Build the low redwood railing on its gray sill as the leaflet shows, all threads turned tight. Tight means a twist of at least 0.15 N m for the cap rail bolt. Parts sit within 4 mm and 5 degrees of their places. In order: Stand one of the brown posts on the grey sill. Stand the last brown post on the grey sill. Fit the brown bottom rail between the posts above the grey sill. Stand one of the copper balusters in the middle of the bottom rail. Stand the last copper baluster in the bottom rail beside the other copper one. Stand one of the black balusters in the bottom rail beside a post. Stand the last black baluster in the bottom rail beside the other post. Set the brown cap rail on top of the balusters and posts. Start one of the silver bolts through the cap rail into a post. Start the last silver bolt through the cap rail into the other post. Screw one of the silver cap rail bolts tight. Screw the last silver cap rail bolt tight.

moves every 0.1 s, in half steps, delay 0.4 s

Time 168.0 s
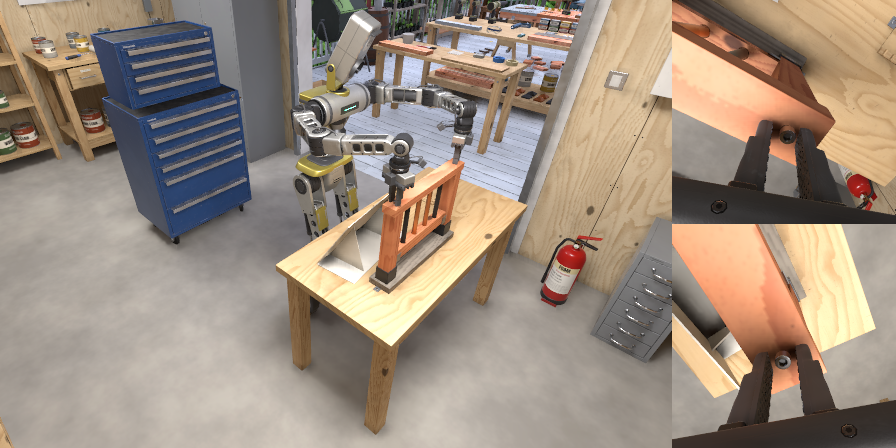C537 R554698540499600500571500430022e491656570 L626697617501600500525500597022e609655686

R500500500502388500500 L500500500500390500500
R500500500500390500500 L500500500500390500500
R500500500500390500500 L500500500498390500500e500490504
R500500498502398502500 L500500500498398498500
R500500500500436502500 L502500502500436500500
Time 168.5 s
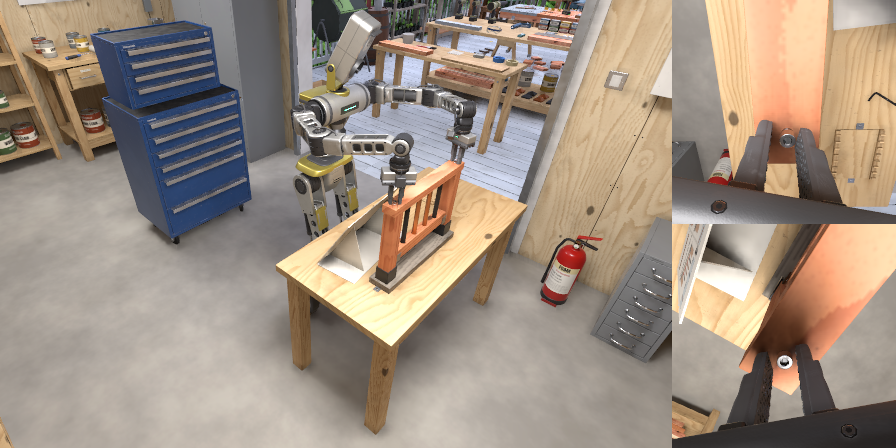C537 R554698540499600500597501526022e491656570 L626697617501600500429501571022e609655686

L500500500
L500500500500496500500
R500500498500500500478 L498500500500500500478
hold
hold
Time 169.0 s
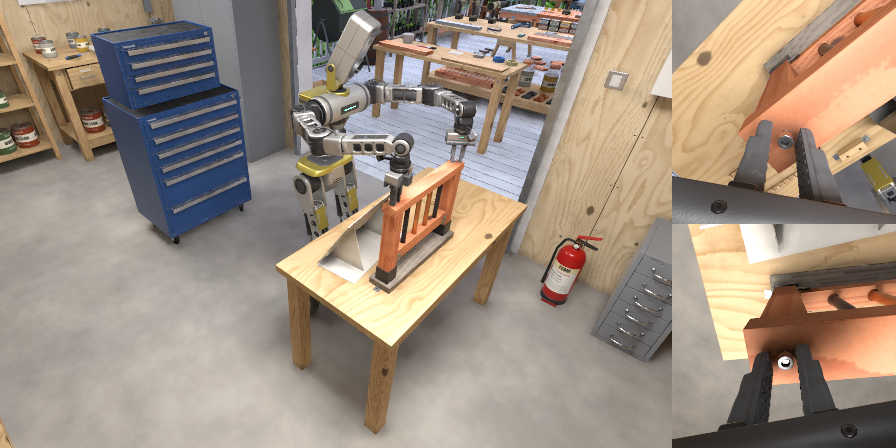C537 R554698540499600499557502582022e491656570 L626697617501600500400501509022e609653686

hold
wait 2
R500500500500508500500 L502500500500508500500
R500500500500546500500e500492500 L502500500500546500500
R500500500500588500500 L500500500502586500500
R500500500500606498500 L500500500502606500500
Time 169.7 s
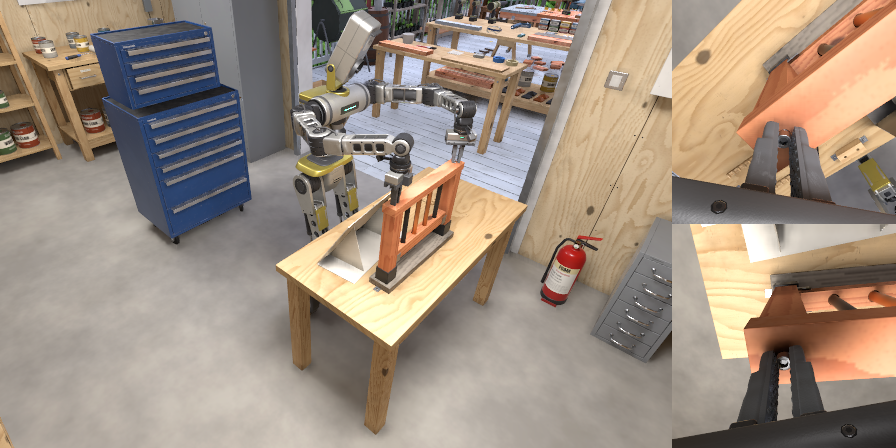C537 R554698540499600499557501582011e491656570 L626697617501600500400501509011e609653686

R500500500498608498500 L500500500500610500500
R500500500498610500500 L502500500500610500500
R500500500500610500500 L502500500502610500500
R500500500500610498500 L500500500502610500500
R500500500498610498500 L500500500500610500500
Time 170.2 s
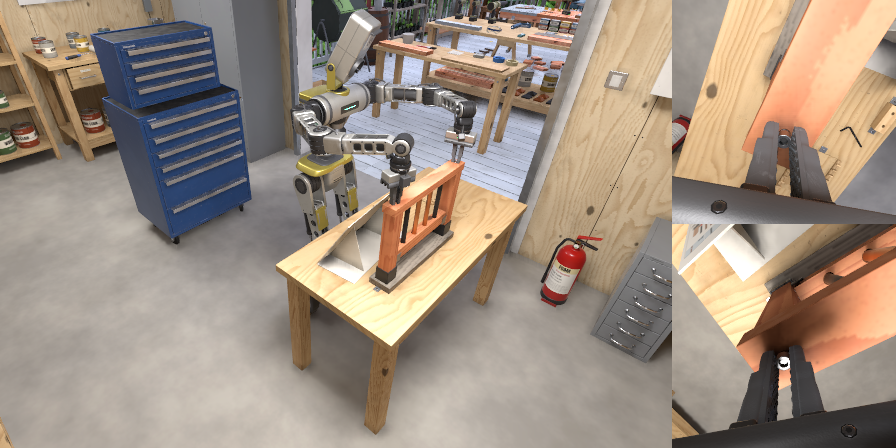C537 R554698540499600500595501531011e491655570 L626697617501600500426500567011e610653686

R500500500498610500500 L500500500500610500500
R500500500498610500500 L500500500500610500500
R500500500498610500500 L500500498500610498500
R500500498498610500500 L500500498502610498500
R500500498498610498500 L500500498502610500500
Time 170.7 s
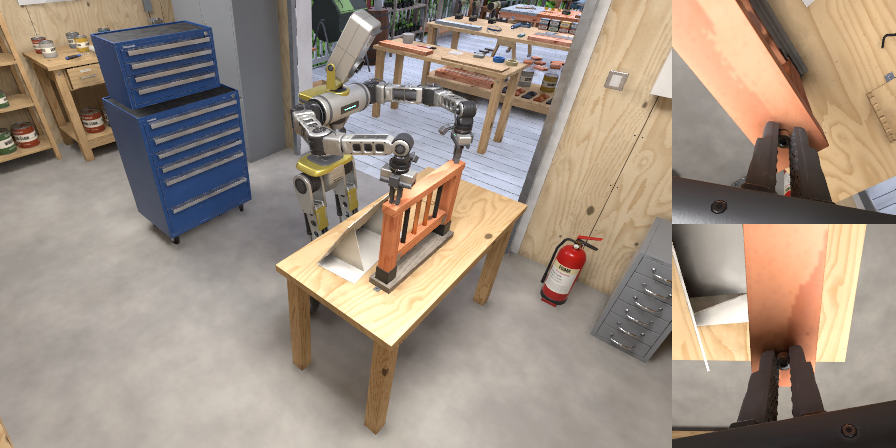C537 R554698540499600500576501434011e491655570 L626697617500600500519500598011e610654686

R500500498498610498500 L500500500502610500500
R500500498498610500500 L500500500500610500500
R500500500498610500500 L500500500500610500500
R500500500498610500500 L500500500502610500500
R500498498498610500500e502492500 L500500498502610500500
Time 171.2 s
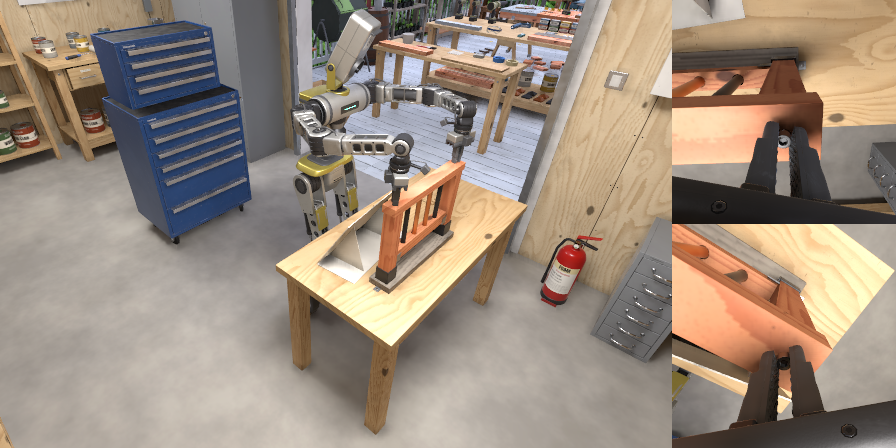C537 R554698540500600500482500402011e490656570 L626697617500600500594500534011e609654686

R500498498498610500500 L500500498500610500500
R500498498498610500500 L500500500500610500500
R500498500498610500500 L500500500500610500500
R500498500498610500500 L500500500500610500500
R500498500498610500500 L500500500500610500500
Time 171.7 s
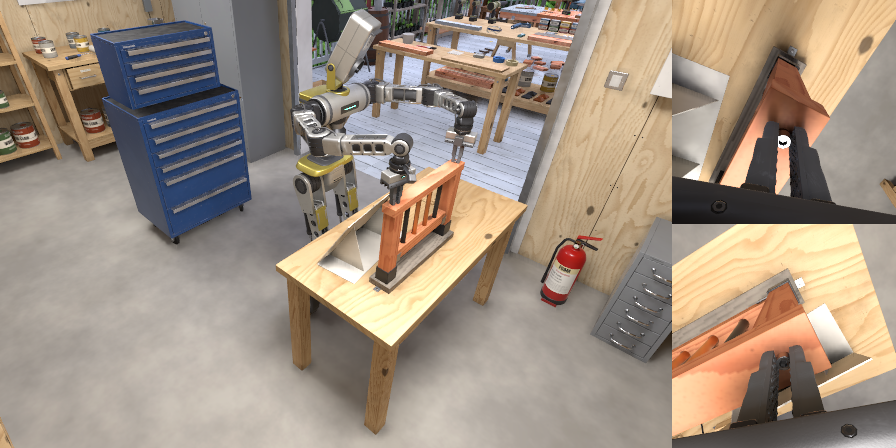C537 R554698540500600500406500465011e490655570 L626697617500600501577500436011e609654686

R500498498498610500500 L502500500500610500500
R498498498498610500500 L502500500502610500500
R498498498498610498500 L500500500502610498500
R498498498498610498500 L500500500500610498500
R500498500498604500500 L500500502502602500500
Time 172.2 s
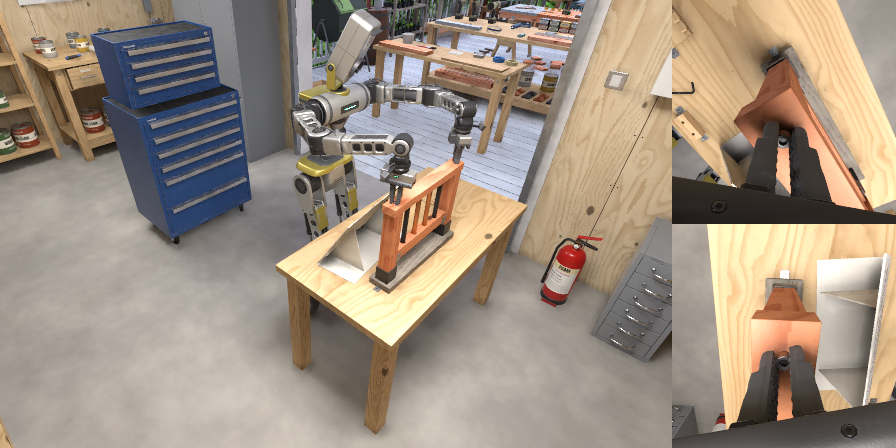C537 R555698540499600499422500563011e491655570 L626697617500600500484500401011e610654686

R500498500500566500500 L500498500502564500500
L500498500
L500498500500504498500
hold
hold
